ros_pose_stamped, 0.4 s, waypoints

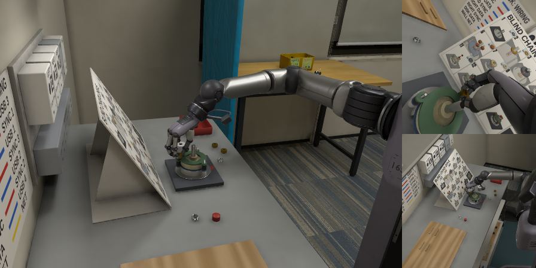R 442 -462 74, 11 0 -99, 99 0 11, 10, tips 12 28 103, 21 49 105, 5 51 105, -8 34 51. Base. Camera 872 263 546, -51 -74 -43, -83 56 4
pose: {position: {x: 0.4420, y: -0.4622, z: 0.0740}, orientation: {x: 0.704, y: 0.708, z: 0.040, w: 0.040}}
gripper: {position: 0.0097}
thumb: {thumb_x: 0.0118, thumb_y: 0.0277, thumb_z: 0.1030}
index: {index_x: 0.0208, index_y: 0.0494, index_z: 0.1052}
middle: {middle_x: 0.0045, middle_y: 0.0506, middle_z: 0.1048}
ring: {ring_x: -0.0084, ring_y: 0.0338, ring_z: 0.0512}
base: {forward: 0.0000, left: 0.0000, turn_left: 0.000}

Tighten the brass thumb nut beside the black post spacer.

pose: {position: {x: 0.4425, y: -0.4620, z: 0.0751}, orientation: {x: 0.930, y: 0.361, z: 0.023, w: 0.056}}
gripper: {position: 0.0000}
thumb: {thumb_x: 0.0157, thumb_y: 0.0438, thumb_z: 0.0980}
index: {index_x: 0.0180, index_y: 0.0380, index_z: 0.1007}
middle: {middle_x: 0.0044, middle_y: 0.0412, middle_z: 0.1005}
ring: {ring_x: -0.0084, ring_y: 0.0342, ring_z: 0.0489}
base: {forward: -0.0001, left: 0.0001, turn_left: 0.000}
